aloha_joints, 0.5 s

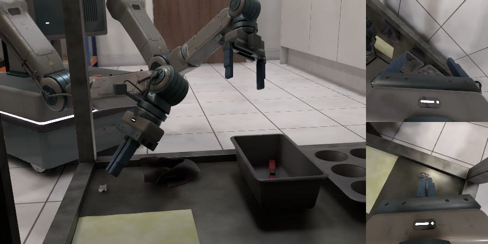R joints 40 -7 60 -46 -112 -80, 665 -296 36, -20 -62 -76, -95 31 0, 4. L joints 42 -5 84 22 -104 1, 724 113 167, 29 -43 -86, 24 90 -37, 110. Torso joints 76. Camera 1285 -788 354, -63 73 -27, 76 65 -3
[0.727, -0.082, 1.460, 0.376, -1.823, 0.023, 1.00, 0.705, -0.119, 1.046, -0.799, -1.952, -1.403, 0.04, 0.076]

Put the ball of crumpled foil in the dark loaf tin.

[0.726, -0.082, 1.460, 0.376, -1.823, 0.023, 1.00, 0.745, -0.106, 0.874, -0.916, -1.921, -1.331, 0.39, 0.075]
